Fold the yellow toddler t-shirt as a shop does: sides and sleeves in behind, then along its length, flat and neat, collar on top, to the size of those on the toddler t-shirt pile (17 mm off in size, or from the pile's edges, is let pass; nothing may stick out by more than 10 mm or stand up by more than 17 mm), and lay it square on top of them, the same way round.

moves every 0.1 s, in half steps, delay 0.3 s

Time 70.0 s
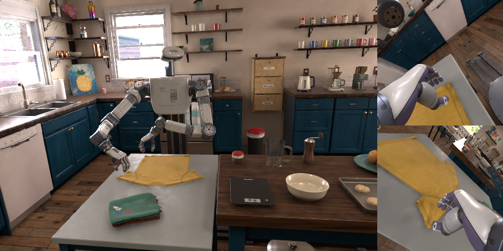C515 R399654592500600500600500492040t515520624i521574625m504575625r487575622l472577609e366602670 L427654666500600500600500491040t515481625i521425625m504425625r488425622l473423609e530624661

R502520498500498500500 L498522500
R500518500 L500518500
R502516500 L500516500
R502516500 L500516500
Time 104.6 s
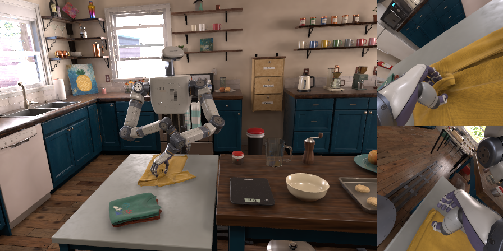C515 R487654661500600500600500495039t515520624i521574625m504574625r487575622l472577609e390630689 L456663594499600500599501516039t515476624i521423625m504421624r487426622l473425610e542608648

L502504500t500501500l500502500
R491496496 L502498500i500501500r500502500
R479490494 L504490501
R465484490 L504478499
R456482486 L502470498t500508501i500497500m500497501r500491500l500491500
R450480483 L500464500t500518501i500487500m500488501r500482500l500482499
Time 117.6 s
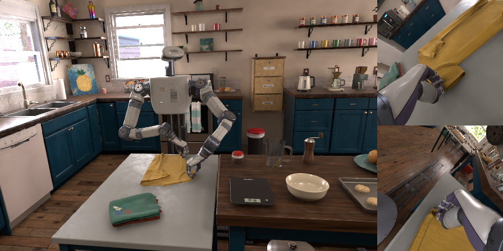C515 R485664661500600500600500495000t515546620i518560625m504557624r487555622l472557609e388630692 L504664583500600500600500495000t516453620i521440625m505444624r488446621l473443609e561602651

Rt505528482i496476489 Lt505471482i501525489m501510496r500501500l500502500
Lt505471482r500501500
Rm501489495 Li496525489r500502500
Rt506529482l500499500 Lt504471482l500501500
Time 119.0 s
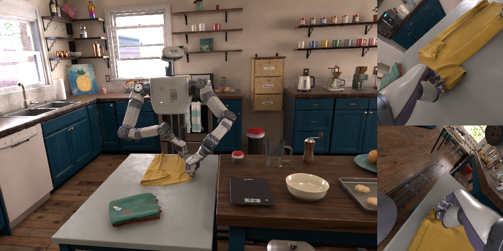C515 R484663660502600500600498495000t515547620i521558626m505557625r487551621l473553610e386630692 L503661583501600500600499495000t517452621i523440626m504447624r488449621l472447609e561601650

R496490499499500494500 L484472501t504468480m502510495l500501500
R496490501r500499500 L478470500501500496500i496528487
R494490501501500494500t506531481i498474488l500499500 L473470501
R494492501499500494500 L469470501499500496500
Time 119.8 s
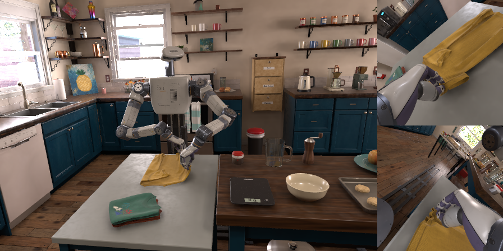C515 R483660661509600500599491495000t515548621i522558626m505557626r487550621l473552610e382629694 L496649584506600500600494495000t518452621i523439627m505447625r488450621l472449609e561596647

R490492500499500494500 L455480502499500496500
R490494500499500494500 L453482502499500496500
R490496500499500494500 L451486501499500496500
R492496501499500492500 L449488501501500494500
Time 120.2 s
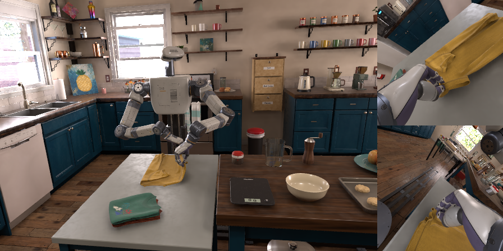C515 R481658661513599500599487495000t515548621i521558626m505557626r487550621l473552609e380629695 L489644584509600500599491495000t518452621i523439627m505447625r488450621l472449609e557594644

R490496500499500492500 L449492501
R489498502501500494500 L449494501499500496500
R490498500501500494500 L451500503499500496500
R492500501499500494500 L451502501499500496500e462490483
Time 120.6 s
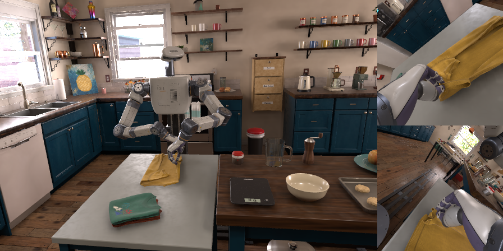C515 R480657661518598499598482495000t515548621i521558626m505557626r487550621l473552609e376628697 L479641584512599499599488495000t518452621i523439627m505447625r488450621l472449609e551593641

R490502500499500494500 L451508501501500496500
R492502501499500492500 L453510502499500496500
R490504500 L455514502499500496500
R492504501501500494500 L459514501499500496500
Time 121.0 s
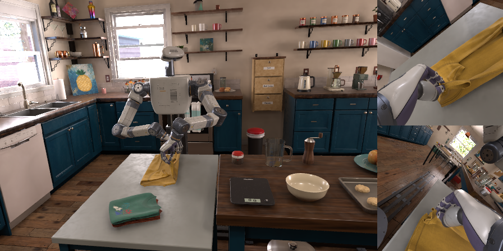C515 R478656661522598499598478495000t515548621i521558626m505557626r487550621l473552609e373628699 L471641585515599499599485495000t518452621i523439627m505447625r488450621l472449609e543592638

R494506501499500494500 L463518501501500496500
R494506501499500494500 L467520502501500496500
R494506501499500494500 L469524501499500496500
R494506499501500494500 L473524501499500496500
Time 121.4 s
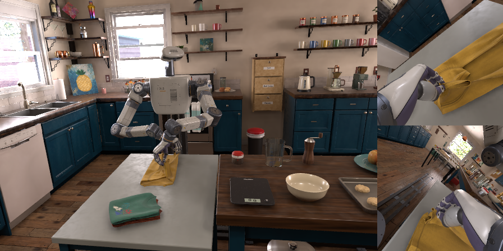C515 R476657661526596499596474495000t515548621i521558626m505557626r487550621l473552609e371627702 L461643585518598499598482495000t518452621i523439627m505447625r488450621l472449609e535592636

R494508499501500494500 L475526502
R496508499499500494500 L482526501499500496500
R496508501499500494500 L484526501
R498508502 L486526499501500496500
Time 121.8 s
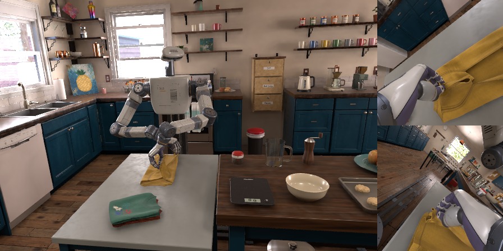C515 R475658661531595498595469495000t515548621i521558626m505557626r487550621l473552609e369626704 L454648585521598499598479495000t518452621i523439627m505447625r488450621l472449609e528593635

R498508500501500496500 L490526500
R498508500501500496500 L492526501498500498500
R498506500499500496500 L496524501498500498500
R500506500499500496500 L498522500
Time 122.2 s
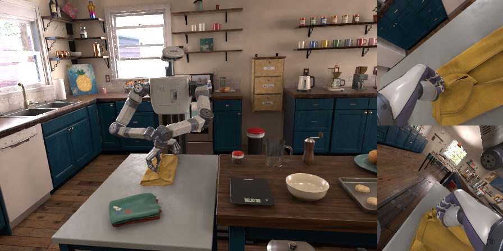C515 R475659661534594498594466495000t515548621i521558626m505557626r487550621l473552609e368626705 L451653586523597499597477495000t518452621i523439627m505447625r488450621l472449609e523594636

R500506500 L498516500500500498500
L498510500
hold
hold
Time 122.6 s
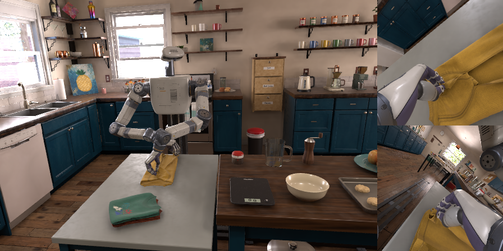C515 R474661661537593498593463496000t515548621i521558626m505557626r487550621l473552609e367626706 L450657585525597499597475495000t518452621i523439627m505447625r488450621l472449609e520595637

hold
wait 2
R500500500500500502500
R502500500501500504500 L498500502500500502500
R504498501501500508500 L496500501501500504500
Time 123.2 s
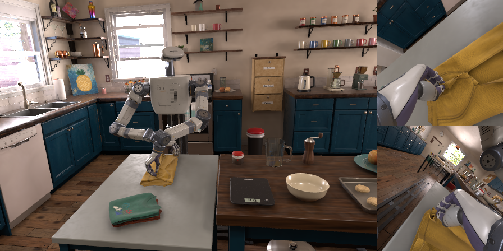C515 R474661661537593498593463495000t515548621i521558626m505557626r487550621l473552609e367626707 L450659585525597499597475495000t518452621i523439627m505447625r488450621l472449609e519595637

R504498501500500510500 L494500501501500506500
R506500501500500512500 L492500501501500508500
R504500501502500513500 L492502501499500508500
R506500499502500513500 L492502501501500508500
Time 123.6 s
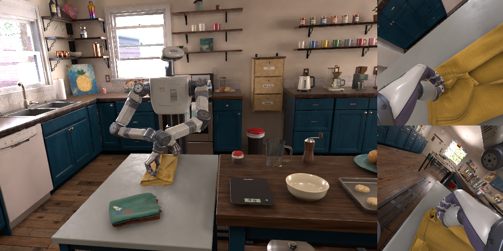C515 R475661661534594498594466495000t515548621i521558626m505557626r487550621l473552609e368626706 L449659586524597499597476495000t518452621i523439627m505447625r488450621l472449609e520596637

R506498499500500512500 L494500501501500508500
R506500501500500512500 L494500501501500506500
R504498501500500512500 L494500501499500506500
R504498499500500510500 L494502501499500506500
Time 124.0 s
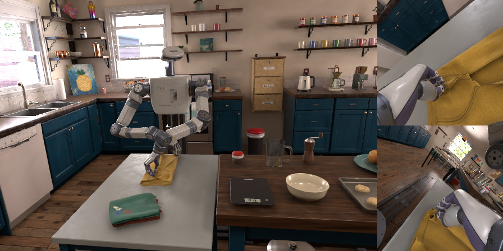C515 R475661661526597499597474495000t515548621i521558626m505557626r487550621l473552609e370627703 L447659586518598499598482495000t518452621i523439627m505447625r488450621l472449609e520597638

R502500498501500506500 L496502501
R500502500501500504500 L498500500
hold
hold
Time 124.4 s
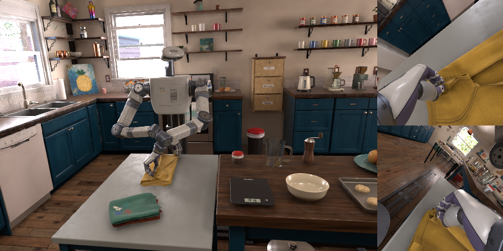C515 R476661661518598499598482495000t515548621i521558626m505557626r487550621l473552609e373628700 L446659586514599499599486495000t518452621i523439627m505447625r488450621l472449609e521598638

hold
R502500500500500502500i498473487 L500500500502500502500
R502498500499500504500t504521488i498479491m500490495r500502500l500502500 L502500500501500506500t501478487i497523491m500507496r500498500l500497500
R502496500501500508500t501502499i499491497m500497498r500506501l500505500 L502500500501500508500t499497498i498511496m499499499r500494500l500495500
R500496500500500510500t501486503i501501499m500504499r500511500l499509500 L504498501500500510500t497513502i498501498m499493500r500489500l500489500
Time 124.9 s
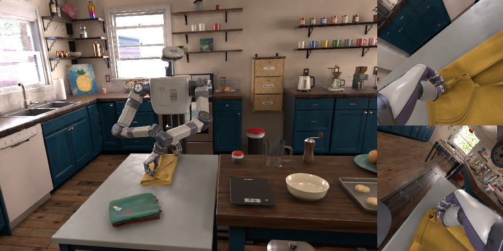C515 R476661661517599499598483495000t515548621i521558626m505557626r487550621l473552609e373628700 L446659586514599499599486495000t518452621i523439627m505447625r488450621l472449609e521598638

R500496500500500512500t501483504i503502499m500505499l500506500 L504498501500500512500t497517503i497499498m500491500
R500496500502500513500t500483503i502505499r500506500l500506500 L506498501501500514500t497517503m500492501r500494500
R502496500501500514500i501506500m500505500r500505500l500507500 L504498501501500514500t499511502i500495500m500494501r500495500l500494500
R502496500501500516500t500494500i500506500m500505500r500506500l500508500 L504498501501500514500t500506501i500495501m500495501r500494500l500494500
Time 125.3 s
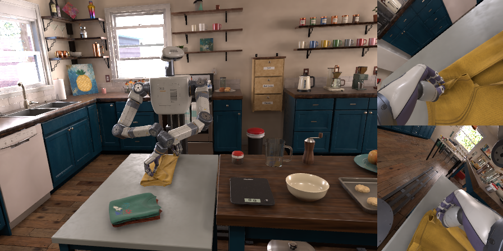C515 R476661661512599499599487495000t515545621i520557626m504556625r487556622l472556609e375628698 L446659586509600499599491495000t517454621i522440626m504445624r488445621l472444609e522599639

R502496500501500516500 L506498503501500516500
R502496500501500516500t500496500i500504500m500505500r500505500l500505500 L506496503501500516500t501503500i500495501m500496500r500495500l500495500
R500496498501500516500 L504496501501500516500i500497500
R500496498501500516500t500496500i500504500m500504500r500504500l500505500 L504498501501500516500t500504500i500496500m500496500r500496500l500496500
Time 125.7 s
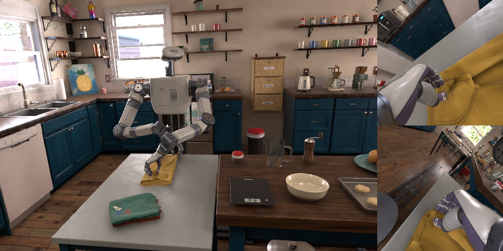C515 R476660661503600500600497495020t515529624i521564625m504564625r487564621l472565609e378628694 L447658586499600500600501495020t514471625i521436625m504436625r488436621l472434609e526602640

R500496500499500516500 L504498501499500516500m500497500l500497500
R502496500499500514500t500496500i500505500m500504500r500504500l500505500 L506498501499500514500t500504500i500496500m500496500r500496500l500496500e517508507
R502496500500500512500 L504498503500500512500t500504500m500497500r500497500
R500498500502500513500t500495500i500504500m500505500r500505500l500504500 L504498501500500510500t500504500i500496500m500496500r500496500l500496500
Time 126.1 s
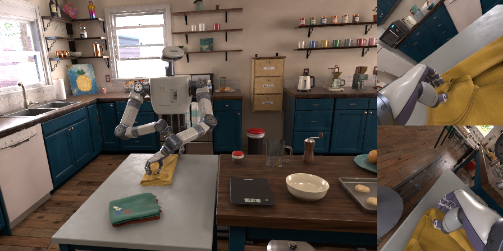C515 R475659661492600501600508495029t515525624i521568625m504569625r487569621l472571609e382627689 L447658587488599501599512495028t515474625i521432626m504432626r488431621l472429609e529605643

R500498500500500510500 L502500502500500510500t500504500i500496500m500497500r500497500l500496500
R502498500501500506500 L502500500501500508500
Lr500499500
R500500500
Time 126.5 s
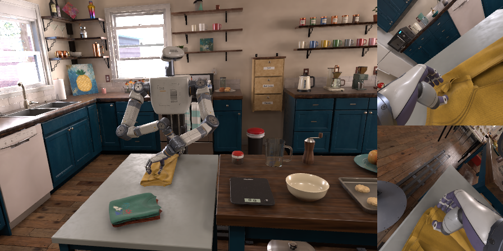C515 R475658661482598501598518495037t515521624i521573625m504573625r487573621l472576610e385627686 L448657587479598501598521495037t515479625i521428626m504427626r488427621l472425609e532607644

hold
hold
R502500498 L498500502
R504502499
R507502497 L497502504
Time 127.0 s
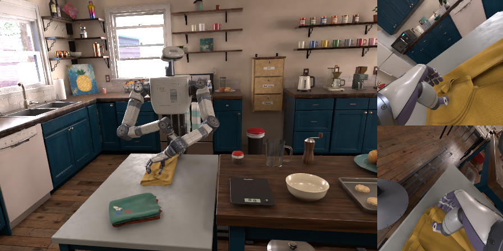C515 R475658661480598501598520495042t515519624i521575625m504576625r487576621l472577610e387626685 L448657587476597501597524495042t515482625i521425626m504425626r488425621l472422609e533608645

R509502497 L496504501
R509502496 L495504503
R509504496 L496504501
R507504495 L495502503
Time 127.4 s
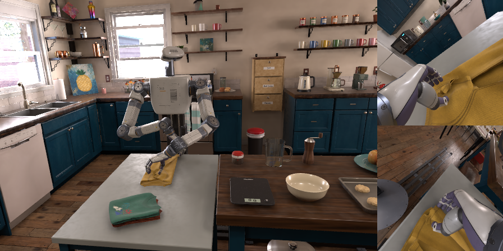C515 R476659661480598501598520495042t515519624i521575625m504576625r487576621l472577610e387626684 L447657587476597501597524495042t515482625i521425626m504425626r488425621l472422609e533608645

R505502497 L496502501
L494502501
R498498498 L492502501
R494498499 L489500502
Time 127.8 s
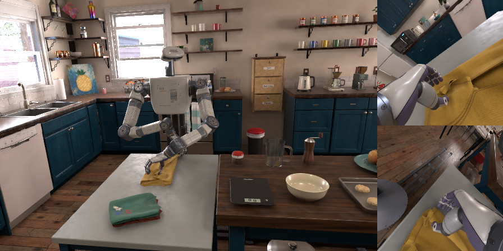C515 R478659660480598501598520495042t515519624i521575625m504576625r487576621l472577610e389627684 L446658588476597501597524495042t515482625i521425626m504425626r488425621l472422609e532608645

R490498500 L487500502
R487498502 L486500501
R486498499 L484500501
R484498499 L482500501
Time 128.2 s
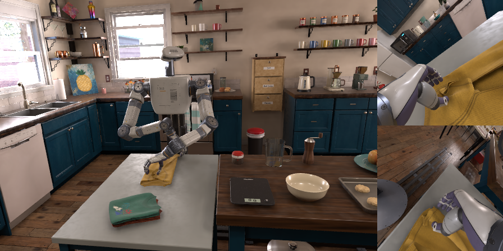C515 R477659659480598501598520495042t515519624i521575625m504576625r487576621l472577610e389626684 L445658588476597501597524495042t515482625i521425626m504425626r488425621l472422609e531608645

R482498501 L482500501
R482498501 L482500501
R482498501500500502500 L481500503
R484498501 L481500503
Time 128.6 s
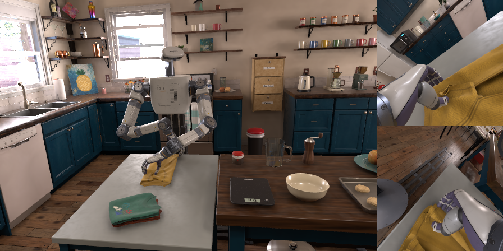C515 R475659660480598501598520495042t515519624i521575625m504576625r487576621l472577610e386626684 L442658588476597501597524495042t515482625i521425626m504425626r488425621l472422609e528608645

R483498503 L484502501
R484498501 L486502499
R486498501 L487500502
R490498500 L489500502
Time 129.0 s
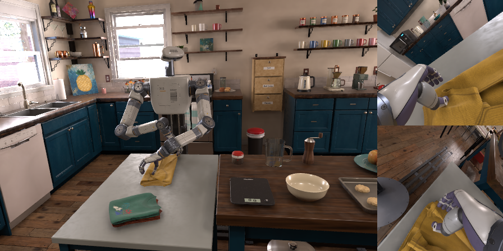C515 R471658660479598501598521495042t515519624i521575625m504576625r487576621l472577610e383625685 L438658589476597501597524495042t515482625i521425626m504425626r488425621l472422609e526608645

R492500501 L492500501
hold
hold
hold
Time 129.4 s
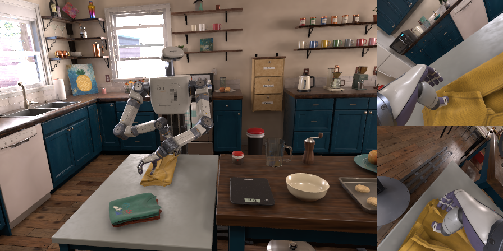C515 R468658660479598501598521495042t515519624i521575625m504576625r487576621l472577610e381625686 L435658589476597501597524495042t515482625i521425626m504425626r488425621l472422609e523608644

hold
R500492500500500498500 L500494502500500498500
R498484500 L498486502501498496500
R496476499501502496500 L496476501501496494500
R496474501501504496500e497500504 L496472501499496494500
R496474501499504496500 L496474501499496494500
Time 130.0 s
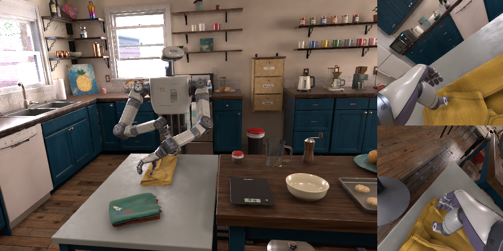C515 R468657660479598501598521495042t515519624i521575625m504576625r487576621l472577610e380625686 L435658589476597501597524495042t515482625i521425626m504425626r488425621l472422609e523608644

R494478501498504498500 L497478504499496494500
R492484501500506498500 L501484506501496492500
R488490500500506498500 L508488510501494492500
R482492499500506498500 L517490517501494492500
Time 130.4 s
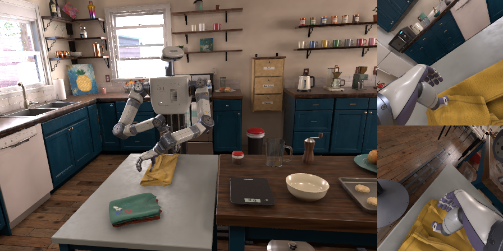C515 R467653660482598502598518493042t515519624i521575625m504576625r487576621l472577610e379624687 L434654589480598500598520497042t515482625i521425626m504425626r488425621l472422609e524606643

R476494498498508498500 L526492525501492494500e546498502
R472494497499510496500 L535492533501492494500e556500506
R466494496501510496500 L544492536501490492500
R462494495500510498500 L551494544501490492500
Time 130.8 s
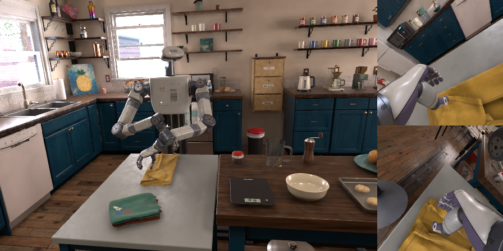C515 R465650660484599502598517489042t515519624i521575625m504576625r487576621l472577610e377624688 L436651591485599500599515501042t515482625i521425626m504425626r488425621l472422609e528605642

R458494494500510498500 L554494548501490492500
R454494494498512498500 L559496553501490492500
R450496493498512498500 L565494557501488492500
R450496495498512498500 L569496559503488492500
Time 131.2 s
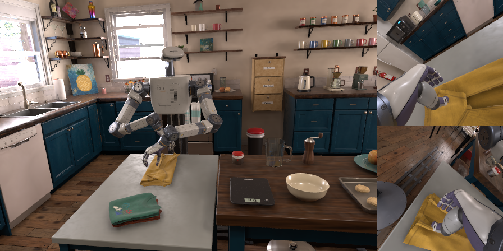C515 R458649659486599503597514482042t515519624i521575625m504576625r487576621l472577610e370622692 L444649598490600500599510508042t515482625i521425626m504425626r488425621l472422609e540605644

R448496495500512498500 L570494560503488492500
R448496493500512498500 L572496560503488492500
R447496492500512500500 L572496562501488492500
R450498493500512498500 L570496560501488492500
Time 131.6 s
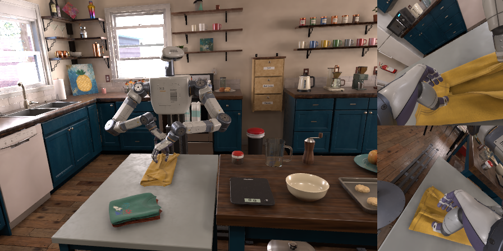C515 R449648658488599503596512475042t515519624i521575625m504576625r487576621l472577610e362619697 L457648609495600500599505516042t515482625i521425626m504425626r488425621l472422609e555605650

R450498495500512498500 L569496559501488492500
R450498493498512498500 L569498557503488492500
R452498493498512500500 L565498555503490494500
R456498494500510500500 L560498552503490494500
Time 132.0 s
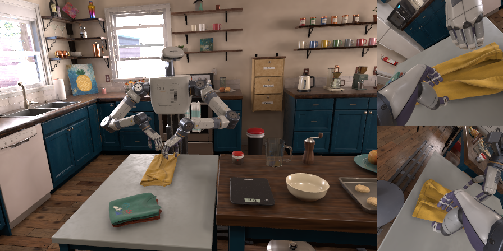C515 R440647657489599504594511468042t515518624i521575625m504576625r487576621l472577610e353614704 L470647620500600500597500523042t515482625i521425626m504425626r488425621l472422609e570604659

R460498495500510500500 L554498548501492494500
R464498496500508498500 L549498541501492494500
R469498494500508498500 L544498536501492496500
R474498495500506500500 L535498529503494496500
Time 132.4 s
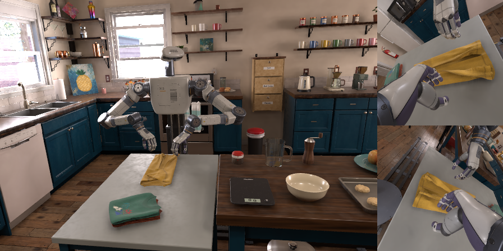C515 R430646656491600504591510459042t515518624i521575625m504576625r487576621l472577610e346609710 L485647632504600502595495532042t515482625i521425626m504425626r488425621l472422609e582599668

R480500496500504500500 L528498523503496496500
R488500500 L516500513
L507500505
L500500500500500500500
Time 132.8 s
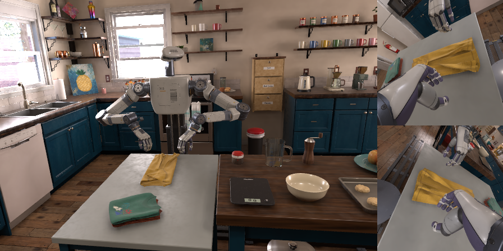C515 R423646655492600504589509454042t515518624i521575625m504576625r487576621l472577610e342604714 L494646640507600503593492537042t515482625i521425626m504425626r488425621l472422609e590594675

hold
hold
L494502501499502504500
L489506502496504509500
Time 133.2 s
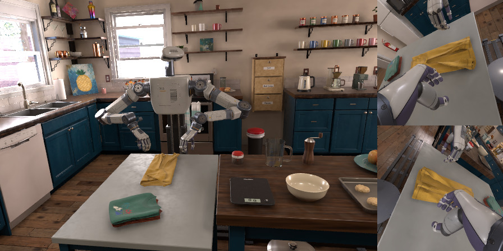C515 R422646655492600504588509454042t515518624i521575625m504576625r487576621l472577610e341603715 L496646641508600503592491537042t515482625i521425626m504425626r488425621l472422609e592592677

L481510505496508513500
L479512506495510517500
L472512507494512521500
L470516507494514523500
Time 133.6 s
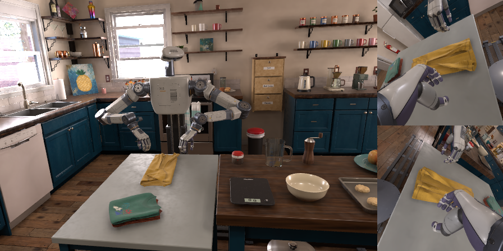C515 R422646655492600504588509454042t515518624i521575625m504576625r487576621l472577610e341603715 L495647642504600502593496536042t515482625i521425626m504425626r488425621l472422609e592593677

L466516506494516523500
L466518506493514525500
L466518508493514525500
L468520508494514523500
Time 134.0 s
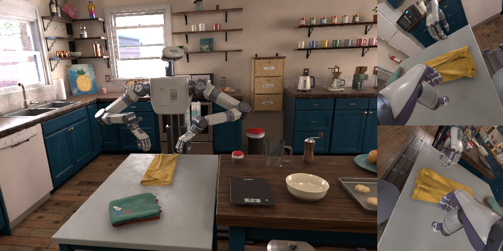C515 R422646655492600504588509454042t515518624i521575625m504576625r487576621l472577610e341603715 L489649643492600499596508528042t515482625i521425626m504425626r488425621l472422609e592594679

L468518506494512519500
L473520505497510518500
L477518504497508514500
L481518505
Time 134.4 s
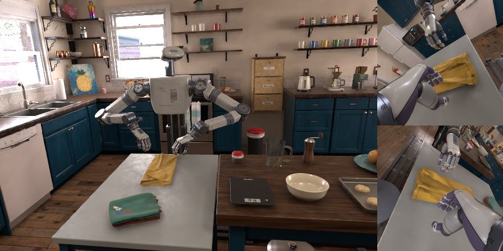C515 R422646655492600504588509454042t515518624i521575625m504576625r487576621l472577610e341603715 L481653644474596496595526517042t515482625i521425626m504425626r488425621l472422609e591597680

L485516503497502504500
L489518502
L492514501
L492512501
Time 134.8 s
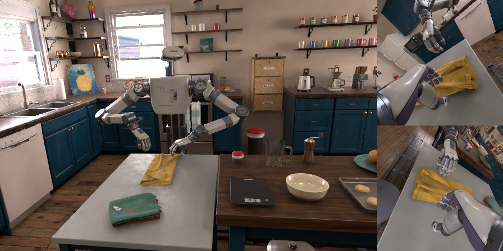C515 R422646655492600504588509454042t515518624i521575625m504576625r487576621l472577610e341603715 L476656645466594496593534512042t515482625i521425626m504425626r488425621l472422609e589600679

L490506500
L487504502
L485500503
L481500503
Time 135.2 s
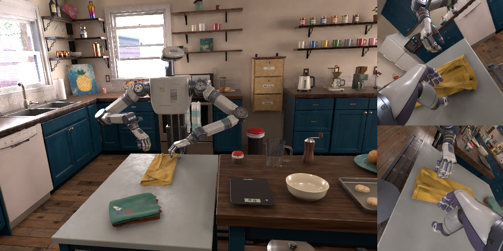C515 R422646655492600504588509454042t515518624i521575625m504576625r487576621l472577610e341603715 L475659645466594495593534512042t515482625i521425626m504425626r488425621l472422609e587603679

L479500504
L477500504
L477500506e485512491
L475500506
